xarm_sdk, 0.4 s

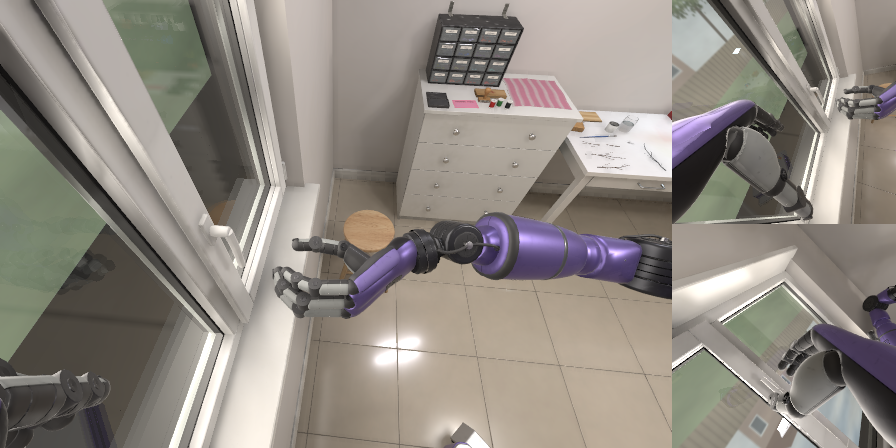R 920 148 1290, 86 50 3, -50 86 -14, 58, tips 26 40 218, 37 124 219, 7 124 219, -22 125 213, -48 128 191. L 694 443 1536, 0 0 -100, -100 0 0, 168, tips 26 18 216, 37 -182 218, 7 -183 219, -22 -184 213, -49 -181 180. Camera 609 293 1850, 47 -39 -79, -63 -77 0
right.set_servo_cartesian([919.7, 148.4, 1290.5, -76.6, 82.0, -46.5])
right.set_gripper_position(292)
right.move_thumb(26.1, 40.0, 217.8)
right.move_index(36.5, 124.2, 219.5)
right.move_middle(7.0, 123.8, 218.9)
right.move_ring(-21.7, 125.0, 212.8)
right.move_little(-48.5, 128.2, 191.5)
left.set_servo_cartesian([693.5, 442.7, 1536.4, 179.8, 0.1, -90.0])
left.set_gripper_position(850)
left.move_thumb(26.3, 18.5, 216.2)
left.move_index(36.9, -182.4, 218.3)
left.move_middle(7.0, -182.9, 219.2)
left.move_ring(-21.9, -184.0, 212.7)
left.move_little(-49.2, -180.7, 180.0)

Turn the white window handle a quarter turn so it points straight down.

right.set_servo_cartesian([911.6, 138.5, 1291.1, -75.5, 81.9, -44.9])
right.move_thumb(26.3, 39.9, 217.9)
right.move_index(36.5, 124.3, 219.4)
right.move_middle(7.0, 123.2, 218.9)
right.move_ring(-21.6, 125.0, 212.8)
right.move_little(-48.5, 128.5, 191.5)
left.set_servo_cartesian([693.7, 443.1, 1536.1, 179.9, 0.1, -89.9])
